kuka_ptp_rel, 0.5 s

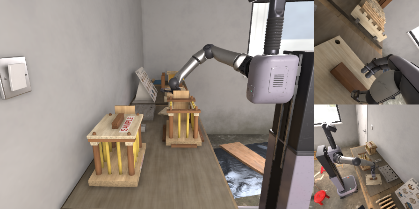R joints 121 47 20 90 89 74 -37, 453 -408 73, 0 0 -100, -34 -94 0, 37, tips 12 14 104, 20 63 105, 5 64 105, -8 34 55. Torso joints 806. Base. Camera 517 960 483, 5 -96 -28, -100 -5 -2

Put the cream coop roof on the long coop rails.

PTP_REL {A1 -3.11, A2 -0.53, A3 0.27, A4 -1.09, A5 -0.54, A6 -1.98, A7 1.19}
